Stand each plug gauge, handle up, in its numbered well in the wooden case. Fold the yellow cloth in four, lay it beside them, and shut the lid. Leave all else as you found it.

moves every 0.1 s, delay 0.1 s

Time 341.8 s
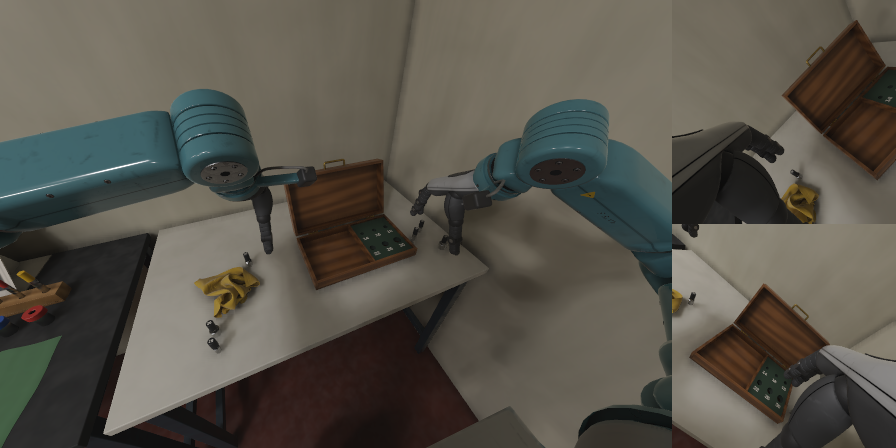C540 R546570332500600500471500596096t515488623i521606624m504606625e615557290 L466568331500600500529500404096t515512623i521394624m504394625e406530278

hold
R499500500
R496501499499500502500
R491502499497499506500
R485503498495499510500e499503500
R479504496492499513500e500503500
R473503494490499517500e497505501
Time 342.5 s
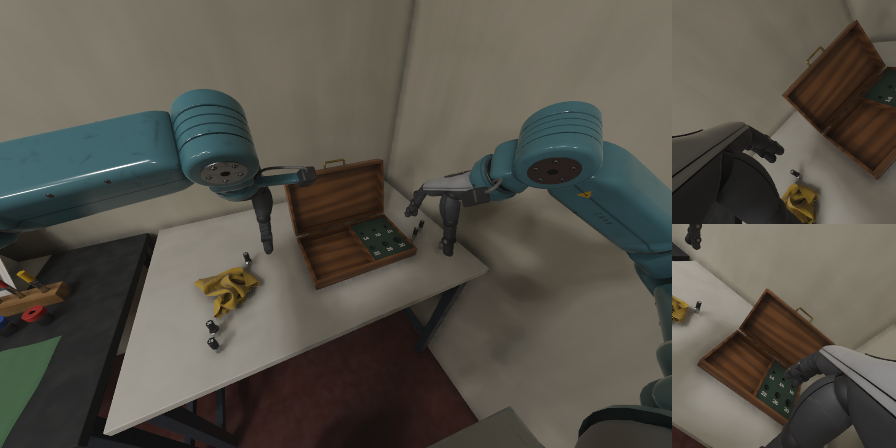C540 R542571331492600496470502595096t515488623i521606624m504606625e615558290 L466568331500600500529500404096t515512623i521394624m504394625e406530278

R467501493487499521500e497508501
R463498492484500525500e496510501
R461493491481502529500e496511500
R459487491477504532500e496512500
R460480494473505535500e495513500
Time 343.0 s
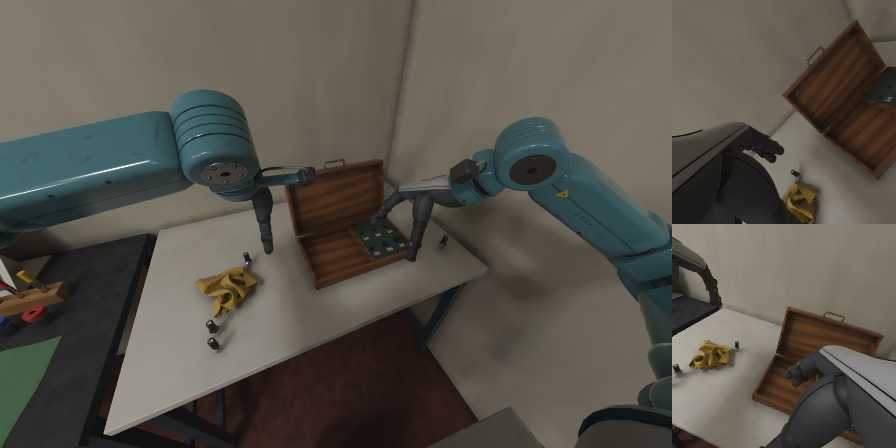C540 R523570326454584472467513593096t515488623i521606624m504606625e613563291 L466568331500600500529500404096t515512623i521394624m504394625e406530278

R463474500469507537500e494515499
R469468507466509539500e493517498
R476463516462512541500e493517497
R486461528457514542500e493518497
R497462539453515543500e493517497
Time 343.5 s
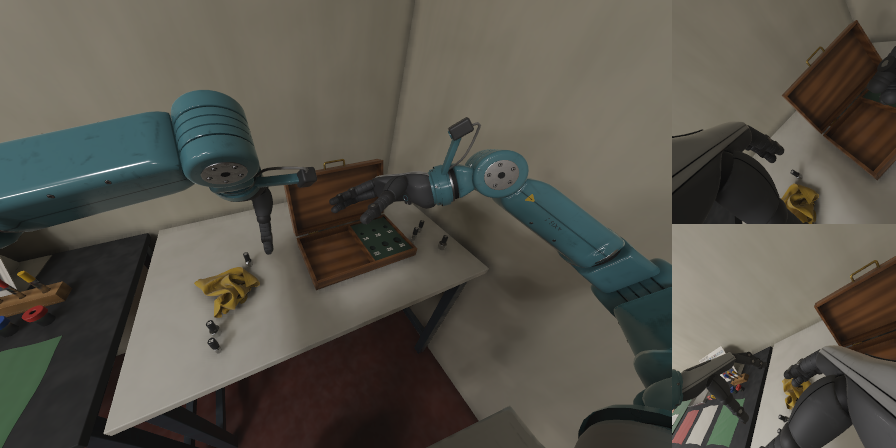C540 R503553327412511454461540583096t515488623i521606624m504606625e609571291 L466568331500600500529500404096t515512623i521394624m504394625e406530278

R509464547448515544500e495514496
R520466550443513544500e497509496
R526470546440508544500e500503497
R528477539441503543500
R526485532443499541500
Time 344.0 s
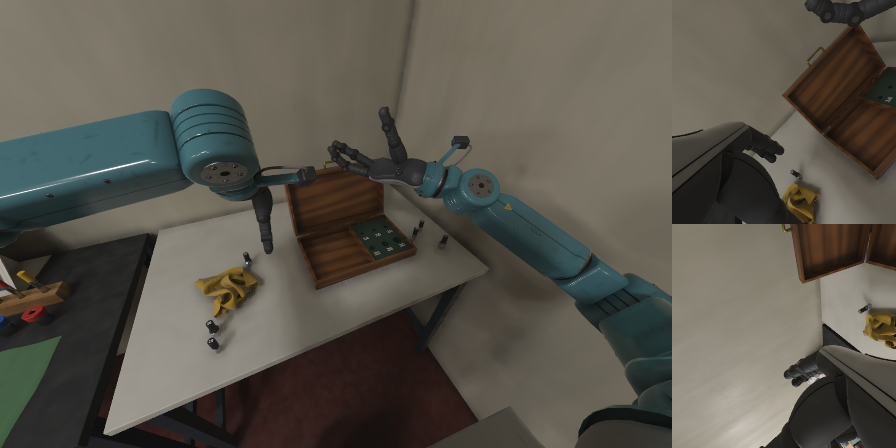C540 R510530353438423512432561540096t515488623i521606624m504606625e606576290 L466568331500600500529500404096t515512623i521394624m504394625e406530278

R524493527446497540500
R522501524447496540500e505492501
R519510521448496540500e505492501
R515517517449496540500e504492501
R511522512451497540500e502492502
